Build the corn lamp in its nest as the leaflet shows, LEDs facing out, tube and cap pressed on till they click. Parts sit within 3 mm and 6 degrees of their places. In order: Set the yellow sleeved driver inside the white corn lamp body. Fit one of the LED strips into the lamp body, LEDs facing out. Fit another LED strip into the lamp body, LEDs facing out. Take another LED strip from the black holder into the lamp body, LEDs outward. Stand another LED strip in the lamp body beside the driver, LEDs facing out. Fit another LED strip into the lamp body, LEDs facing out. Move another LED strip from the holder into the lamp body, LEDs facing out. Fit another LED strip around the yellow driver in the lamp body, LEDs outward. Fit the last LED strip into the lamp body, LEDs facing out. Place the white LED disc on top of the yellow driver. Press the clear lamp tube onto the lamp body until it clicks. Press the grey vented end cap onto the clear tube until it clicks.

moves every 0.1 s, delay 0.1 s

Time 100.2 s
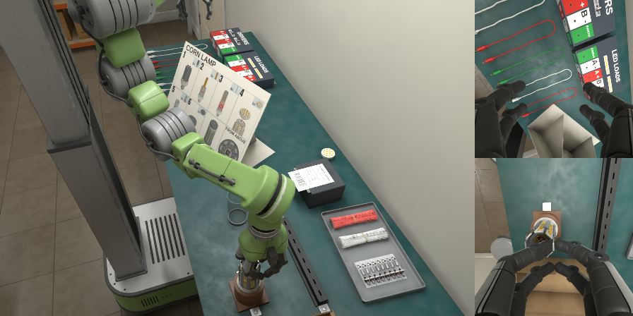C545 R511675345500600499595501531002t518491646i518509646m482508646r482493646e460629401 L458650599509600497599491492080t518548647i518452647m482452647r482548647e418615538

Rt500495500i500505500m500505500r500493500
Rm500505500
R499498500m500503501
R499492500t500499501m500502501
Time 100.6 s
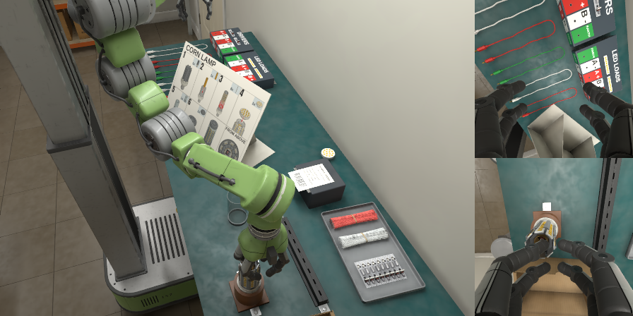C545 R511675345500600499595501531012t518486646i518514646m482513646r482487646e460629401 L458650599509600497599491492080t518548647i518452647m482452647r482548647e418615538

R500485502t500496501i500504501m500504501r500496501
R504484511500496500500t500491500i500509500m500509500r500491500
R509488521499492501500t500486500i500514500m500514500r500486500
R513493529499490501500t500483500i500517500m500517500r500482500
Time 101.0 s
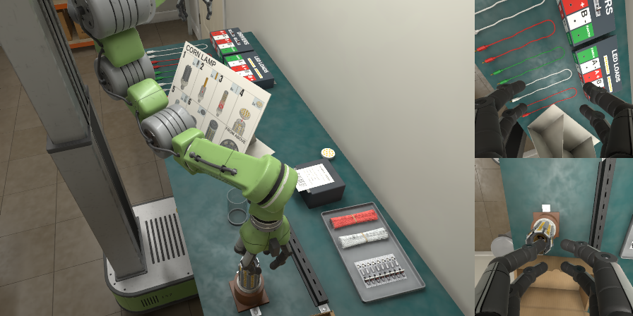C545 R512670348499600499594501535023t518480647i518519646m482519647r482481646e461627402 L458650598509600497599491492080t518548647i518452647m482452647r482548647e418615538

R515495533499489501500t500486500i500515500m500515500r500484500
R516496537499487501500i500510500r500490500
R517497540499486500500
R517498540499485500500
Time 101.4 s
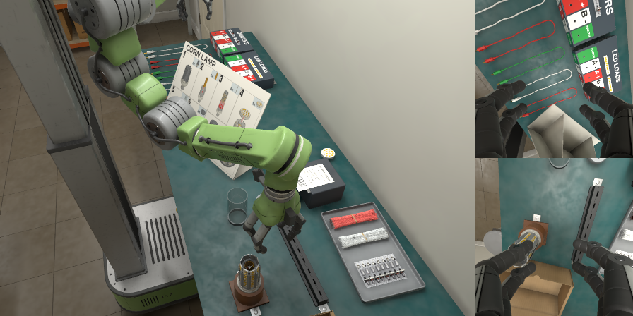C545 R519668363498600496586503550056t518464647i518535646m482535647r482464646e461627408 L458650599509600497599491492080t518548647i518452647m482452647r482548647e418615538

R517499540499486500500
R517499540499486500500
R517501540500486500500
R516501538500487500500
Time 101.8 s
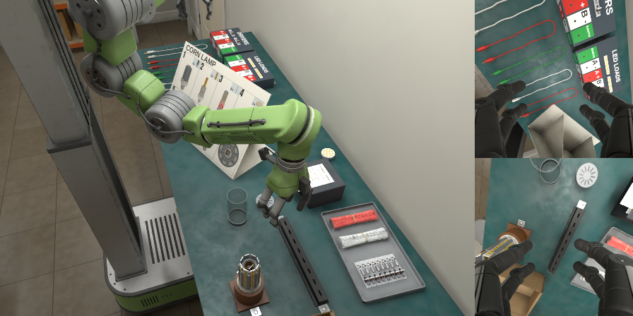C545 R526668379499600494574505567057t518463647i518536646m482536647r482464646e460628414 L458650599509600497599491492080t518548647i518452647m482452647r482548647e418615537

R516502538500487500500
R516502538500487499500
R516503538500487499500
R516503539500486499500
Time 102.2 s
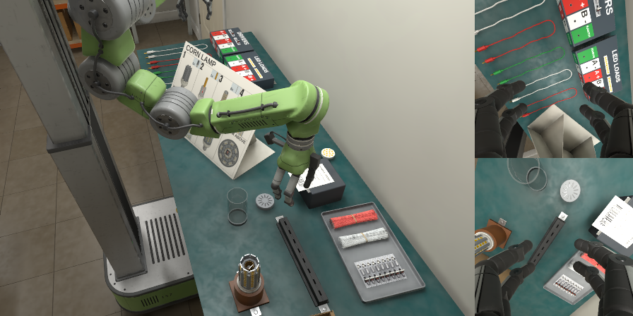C545 R533669396500600493560506580057t518463647i518536646m482536647r482463646e462628419 L458650599509600497599491492080t518548647i518452647m482452647r482548647e418615537

R517504541500486499500
R518505542500485499500
R519506545500485500500
R520507548500483499500
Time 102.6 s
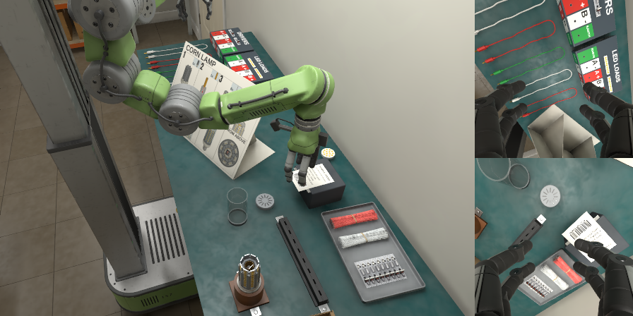C545 R541671413502600492542506590057t518463647i518536646m482536647r482463646e465629423 L458650599509600497599491492080t518548647i518452647m482452647r482548647e418615537

R522508552501481499500
R524510554501480499500
R525512555501479498500
R526516555501477498500
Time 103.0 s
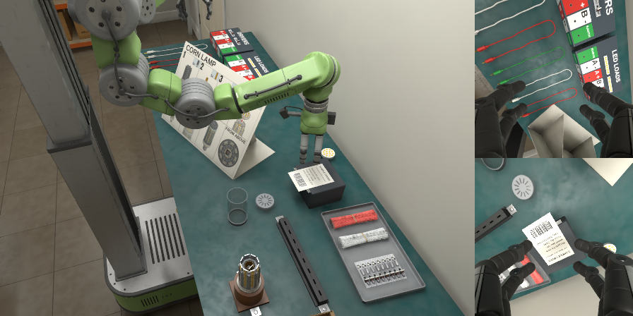C545 R551675435504600493516506598057t518463647i518536646m482536647r482463646e472629429 L458650599509600497599491492080t518548647i518452647m482452647r482548647e418615537

R527519553502477498500
R527523549502477498500
R526527543503476497500
R524531534503477497500
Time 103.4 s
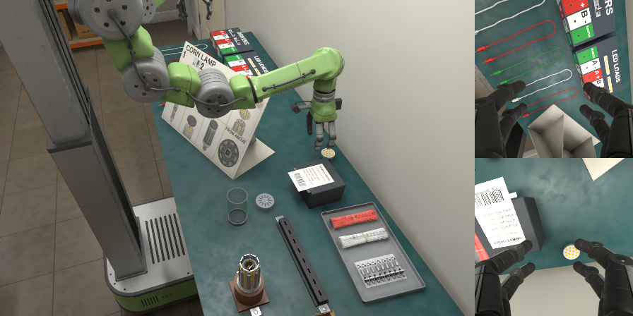C545 R562684457507600496483505598057t518463647i518537646m482536647r482463646e482628437 L458651599509600497599491492080t518548647i518452647m482452647r482548647e418615537

R521534524504479498500
R518534514504482498500
R515533507504484498500
R511526502503489498500
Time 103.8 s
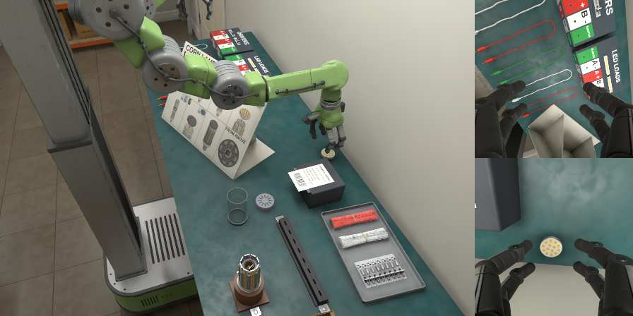C545 R571698467509600503456502590057t518463647i518537646m482536647r482463646e491625442 L458651599509600497599490492080t518548647i518452647m482452647r482548647e417615537

R507517499502493499500
R503508497
R500502498501499499500
hold
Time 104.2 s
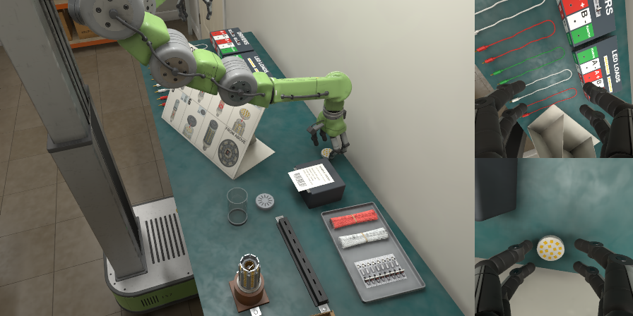C545 R574705468509599506448500585057t518463647i518537646m482536647r482463646e496623443 L458650599509600497599491492080t518548647i518452647m482452647r482548647e417615537

hold
hold
hold
R500499498
hold
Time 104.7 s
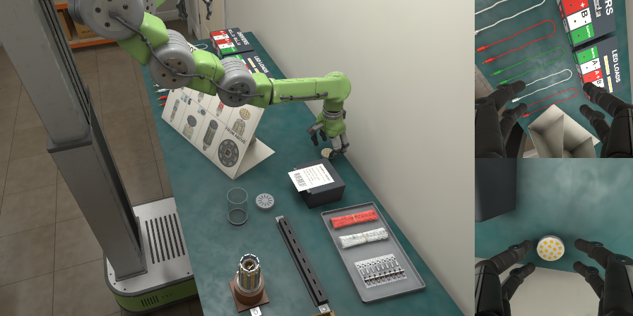C545 R573705468510599506448500585057t518463647i518537646m482536647r482463646e495624442 L458650599509600497599491492080t518548647i518452647m482452647r482548647e417615537

hold
R499499499
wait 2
R500505498t500505500i500495500m500495500r500505500
R501512497e507493501
